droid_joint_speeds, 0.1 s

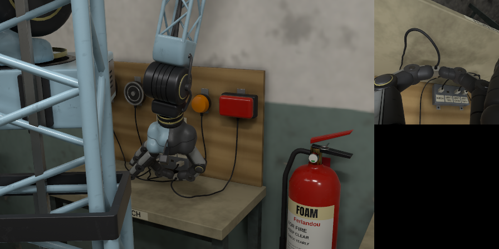R joints 42 54 7 141 -12 -33 -104, 456 -210 65, 37 -2 -93, 22 97 6, 8, tips 0 -18 158, 30 118 163, 0 14 160, -30 117 163. Torso joints 665. Camera -628 -245 501, 96 0 -27, 0 -100 -2

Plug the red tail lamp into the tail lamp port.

[-0.62, -0.02, 0.03, -0.30, 1.08, 0.17, 0.17, 1.00, 0.000, 0.000, 0.000, 0.000, 0.000, 0.000, 0.000, 0.000, 0.000, 0.000, 0.000, 0.000, 0.005]
